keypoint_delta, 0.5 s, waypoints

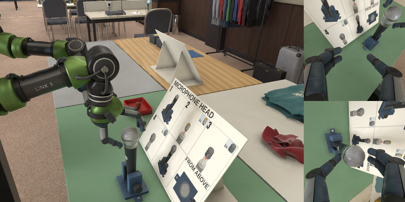R -61 425 599, 49 84 25, 75 -55 37, 64, tips 0 -41 146, 12 40 146, -12 39 146. L -156 432 779, 64 71 -29, -41 0 -91, 60, tips 0 39 146, 12 -38 147, -12 -37 147. Base. Camera 632, 0 46 89, 100 -1 0

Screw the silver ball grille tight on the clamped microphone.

R573501465434502528283498611t500500500i500500500m500500500 L500500500499500496502500504t500500500i500500500m500500500 B500500500
